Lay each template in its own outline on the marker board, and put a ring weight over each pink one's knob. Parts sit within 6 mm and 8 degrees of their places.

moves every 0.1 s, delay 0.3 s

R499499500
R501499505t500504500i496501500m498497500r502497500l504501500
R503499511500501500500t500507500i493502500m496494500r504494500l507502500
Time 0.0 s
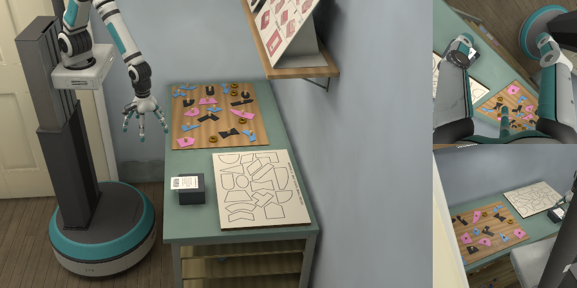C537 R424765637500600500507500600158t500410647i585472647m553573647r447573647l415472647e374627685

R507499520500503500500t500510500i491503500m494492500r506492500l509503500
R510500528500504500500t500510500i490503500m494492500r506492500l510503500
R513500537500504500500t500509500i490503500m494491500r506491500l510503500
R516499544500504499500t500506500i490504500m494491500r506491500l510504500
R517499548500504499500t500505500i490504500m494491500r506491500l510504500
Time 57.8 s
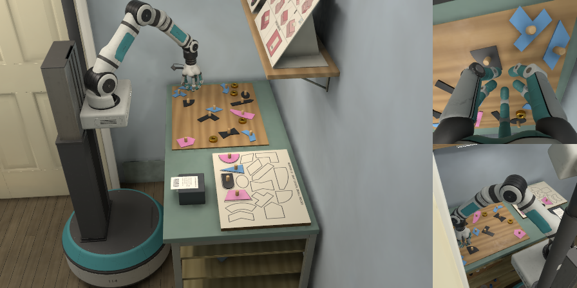C537 R461815807500600499586500552032t500476646i523493647m514520647r486519647l477492647e410686746

R489499536
R492501527
R495503519
R497502510
hold
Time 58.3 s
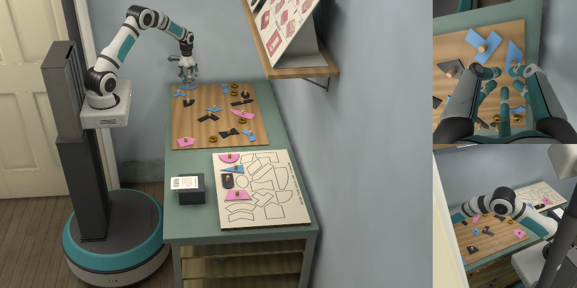C537 R455815831500600499586500552032t500476646i523493647m514520647r486519647l477492647e407696759

hold
hold
hold
hold
R499499497
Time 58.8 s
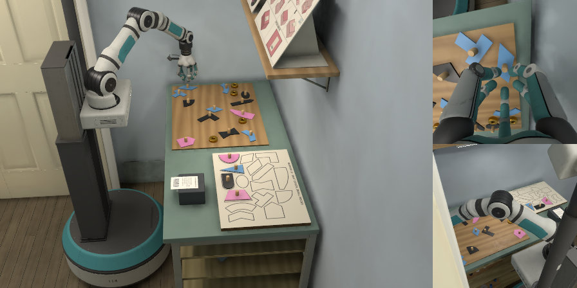C537 R454816835500600500586500552032t500476646i523493647m514520647r486519647l477492647e407700762

hold
hold
hold
R498508500
R498517500t500501500i498501500m499499500r501499500l502500500
R498523500t500504500i495502500m497496500r503496500l505501500
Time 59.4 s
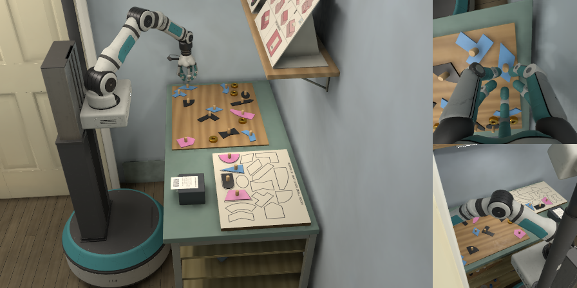C537 R454816834500600500586500552032t500476646i523493647m514520647r486519647l477492647e407699761

R499523500i494502500
R499518499t500504500i494502499m497496500r503496500l505502500
R499510499t500504501i494502500m497496500r503496500l505502500
R499503499t500504500i494501500m497496500r503496500l505502500
R499500499t500505500i495501500m497496500r503496500l505502500
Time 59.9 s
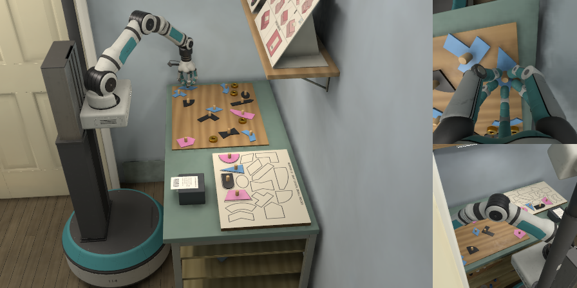C537 R454827835500600500586500552025t500479646i519494647m512517647r488516647l480493647e408704764

Rt500506500i494502500m497496500r504495500l505502500
Ri498501500m497496500r504495500
Rt500501500i497501499m499499500r502498499l502501499
Rt500512492i480506487m489485488r512484487l519506487
R499498499t500524482i466511471m480473472r520472471l533511472
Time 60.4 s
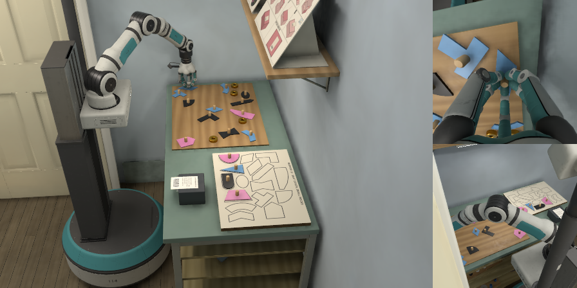C537 R454829835500600500586500552014t500486647i513496648m509512647r491512648l486495648e409706765

R499489499t500525482i465512469m479472471r521471470l535511471
R500479498t500521485i469510475m482476477r518475476l530510477
R503472492500499500500t500518488i473509479m485479481r516478480l526509480
R506472484500497501500t500516490i475508482m486481484r515480483l524508483
R510477475500495501500t500515491i477508484m487482486r514481485l522507485
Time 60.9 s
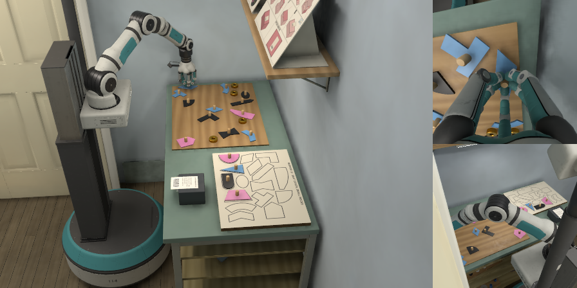C537 R454826835500600500586500552009t500487646i511496647m507510646r493510646l488496646e408705764

R513484467500493500500t500514492i478507485m488483487r513482486l521507486
R518491459500492500500i479507485m488484487r512483486
R521495452500492500500t500513492i479507486m489485488r512483487l520506488
R522498449500492500500i480507486l519506488
R522499448499492500500i480507487r511484488
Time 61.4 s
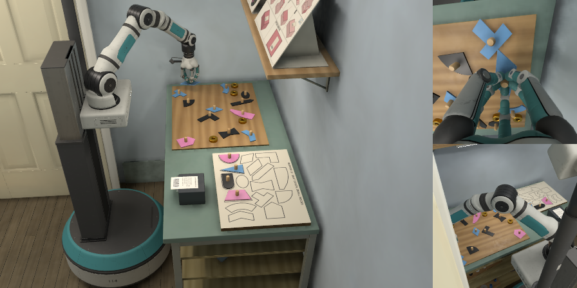C537 R459815823500600500581500559010t500487646i512496647m508510646r492511647l487496646e409695756

R522499449499492500500
R522499449500492499500t500512493m489486489
R522499449500492499500i481506487m490486489l518506488
R522499448499492500500
R523498449499492500500
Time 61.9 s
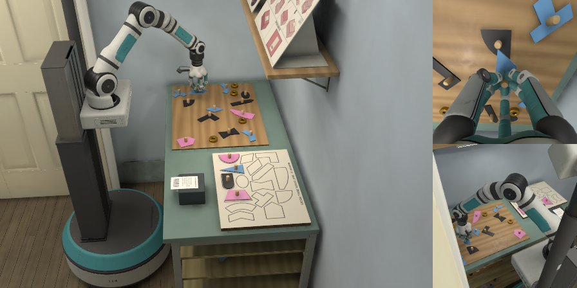C537 R472814796499600500571500570010t500487646i512496647m508510646r492511647l487496647e414687744

R522499449500492500500
R522499449500492500500
R522499448500492499500
R523499449499491499500
R522499449499492500500
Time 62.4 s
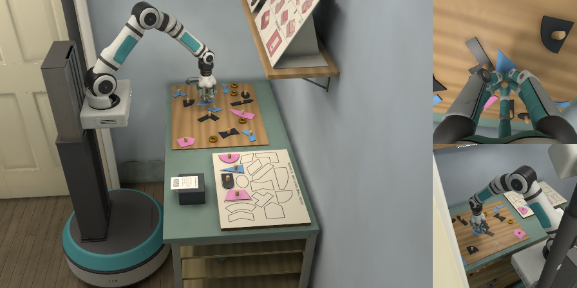C537 R484815769499600501560500580010t500487646i512496647m508510646r492511647l487496647e419683731

R522499449500492500500
R522499449500492500500
R522499449499492499500
R523499449499492499500
R522499449500492500500
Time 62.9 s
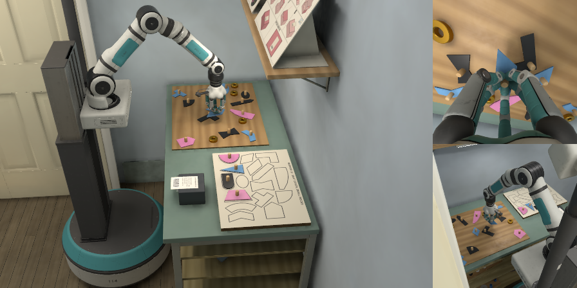C537 R496815742499600501546500589010t500487646i512496647m508510646r492511647l487496647e424683719

R522499448500492500500
R522498448500492499500
R522499449499492500500
R522499449499492500500
R522499449500492500500
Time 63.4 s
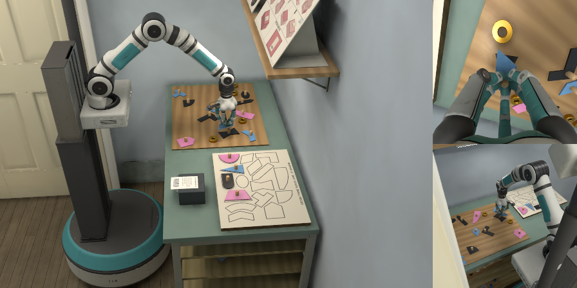C537 R509815714500600501532500595010t500487646i512496647m508510646r492511647l487496647e430686707

R522499449500492499500
R522499449500492499500
R522499449499492499500
R522499449499492500500l518505489
R522499450500492500500
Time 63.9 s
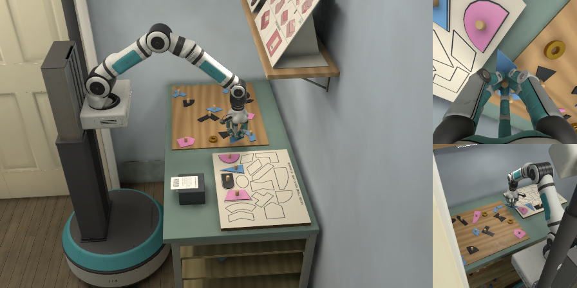C537 R521815687500600500517500598010t500487646i512496647m508510646r492511647l487496647e437693694

R522499451500492499500
R519499456500492499500
R515500464499493500500
R511503473499494500500
R508506482500496499500
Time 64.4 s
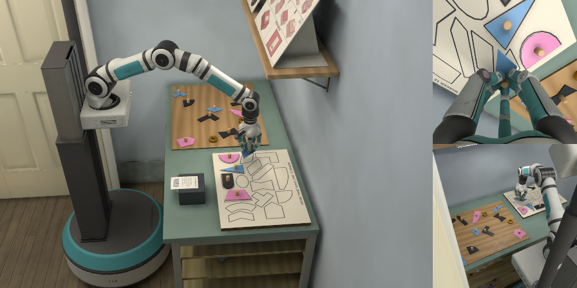C537 R534814660500600501502500600010t500487646i512496647m508510646r492511647l487496647e443706682

R504510490500498499500
R501512497
R499513501
R498512501
R499508501
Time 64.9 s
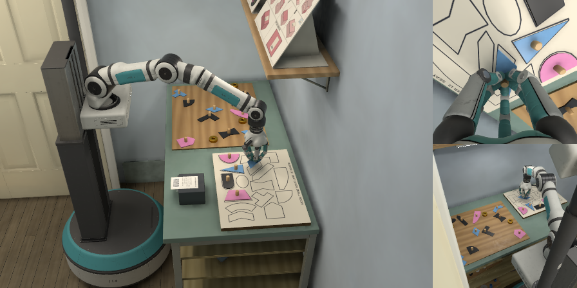C537 R539818649500600500494500600010t500487646i512496647m508510646r492511647l487496647e447718675

R499502500
hold
hold
hold
hold
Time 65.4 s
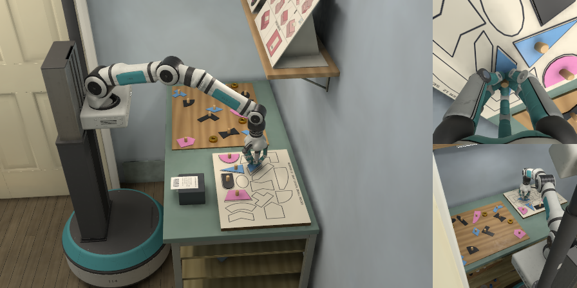C537 R539823649500600500494500600010t500487646i512496647m508510646r492511647l487496647e448721675

R499498501
hold
R499499501
hold
Rt500513492i480506487m491486490r510484488
hold
R499502500
R499508501500499500500
R499510501t500507496i490503494m495493495r505492494l509503495
R499507501t500500501i499500500m500499500r500499500l501500500
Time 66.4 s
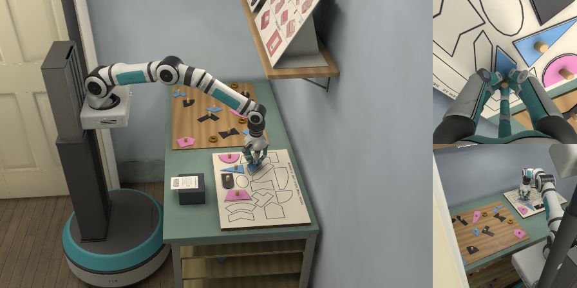C537 R539823650500600500494500600010t500487646i512496647m508510646r492511647l487496647e448721675

R499503500t500499500i501500500m500501500r500501500l499500500
hold
Rt500499499i500500499m500500499r500500499l499500499
Ri501500499m501500499r499500499
Rt500495499i505498499m503504499r497504499l495498499
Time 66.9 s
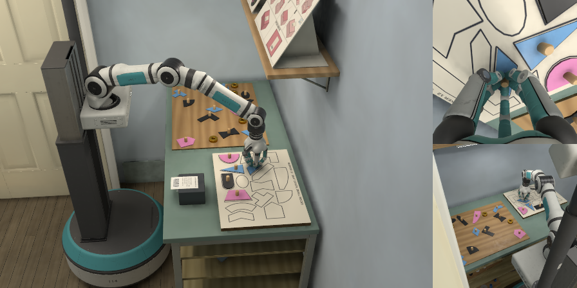C537 R539826650500600500493500600013t500485647i513495648m509511647r491512647l486495647e448723675

Rt500491500i510497499m506508500r494508500l491497500
hold
hold
R499490500r499502500l498499500
R499482500m500501500
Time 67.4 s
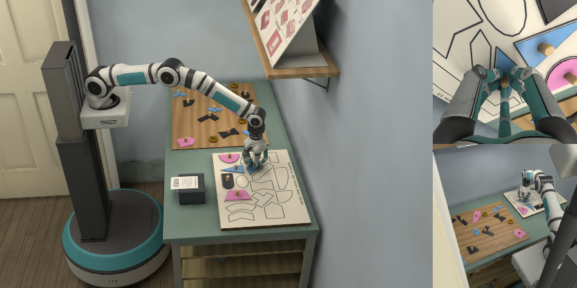C537 R539827650500600500493500600026t500479646i519494646m512516646r488517646l480493646e448723675

R499477500
R499478502i500500501
R499481508
R498486516500501500500i499500500
R498492526501502500500
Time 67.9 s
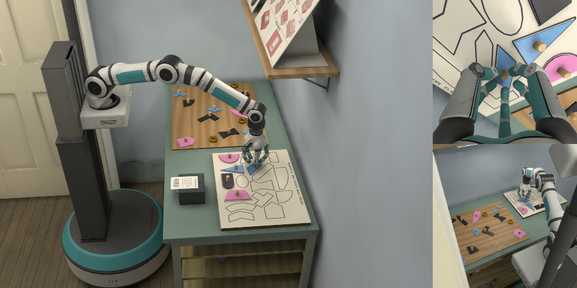C537 R539820650500600500493500600033t500476646i524492646m514520646r486520646l477492646e447720675

R497497534501503500500
R497499544501503500500
R497499552501503500500
R496499555501503500500
R496499555501504500500
